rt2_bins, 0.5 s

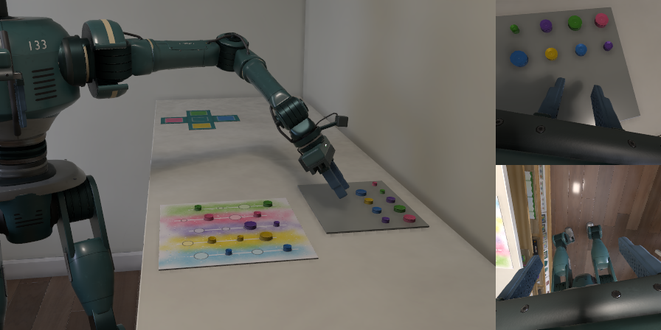R 347 -61 281, 0 0 -100, 0 -100 0, 110. L 402 650 56, 39 44 -81, 75 -66 0, 39. Base. Camera 1334 -53 510, -85 42 -33, 45 90 0

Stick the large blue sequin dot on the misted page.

0 128 128 128 128 128 128 0 92 195 122 128 128 128 165 128 128 128
